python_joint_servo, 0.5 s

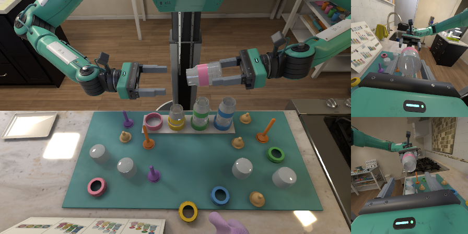R joints 35 53 -57 112 -30 40 -93, 479 -81 278, 0 100 1, 100 0 0, 84. L joints 58 57 -77 117 -33 32 -83, 481 69 304, 0 -98 -18, -100 0 0, 58. Torso joints 857. Base. Camera 905 -28 668, -60 -3 -80, -2 100 -2
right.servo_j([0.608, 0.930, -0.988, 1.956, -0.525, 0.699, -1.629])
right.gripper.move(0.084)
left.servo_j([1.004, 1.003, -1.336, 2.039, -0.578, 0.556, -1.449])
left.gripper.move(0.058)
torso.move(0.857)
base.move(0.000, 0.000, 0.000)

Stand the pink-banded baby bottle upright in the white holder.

right.servo_j([0.609, 0.930, -0.988, 1.956, -0.525, 0.699, -1.628])
left.servo_j([0.773, 0.868, -1.203, 1.962, -0.424, 0.555, -1.714])
left.gripper.move(0.048)
